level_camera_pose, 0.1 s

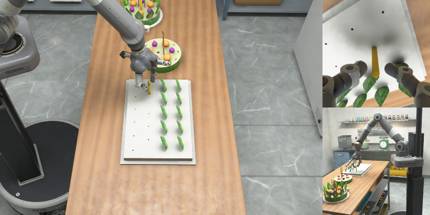R -35 1187 1030, 21 98 -5, 50 -6 86, 28, tips 0 -27 176, 30 125 157, 0 24 178, -30 123 159. Base. Camera 1293, 1 80 60, 100 -1 0
R491797508521598495550494586028t500500500i500500500m500500500r500500500 B500500500

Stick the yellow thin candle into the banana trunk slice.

R491799507521598495550494586028r500502498
